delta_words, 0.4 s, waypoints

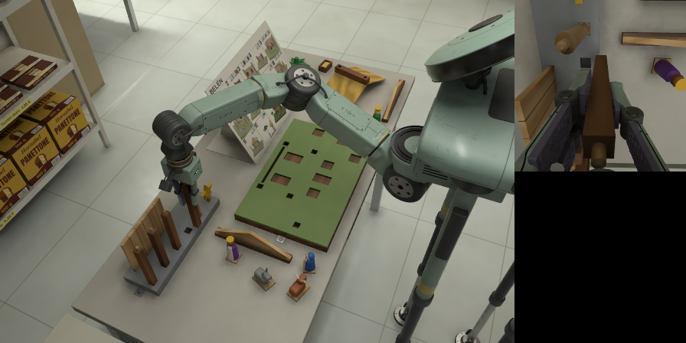R -243 962 784, -1 100 0, 90 1 -43, 17. Base. Camera 1142, -5 74 67, 100 7 0

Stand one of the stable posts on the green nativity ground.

R right 123 up 4 away 96 tipnear 1 tipright 1 close 16 B500500500
